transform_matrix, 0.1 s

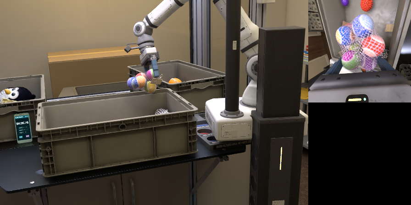R 173 444 278, -42 -14 -90, 85 28 -44, 97. Base. Camera -1403 472 626, 96 -2 -28, -3 -100 -5
matrix: -0.315 0.851 -0.419 0.173 0.949 0.281 -0.144 0.444 -0.005 -0.443 -0.896 0.278; gripper: 0.097
base: 0.000 0.000 0.000

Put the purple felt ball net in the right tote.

matrix: -0.346 0.847 -0.404 0.223 0.938 0.311 -0.153 0.416 -0.004 -0.432 -0.902 0.278; gripper: 0.088
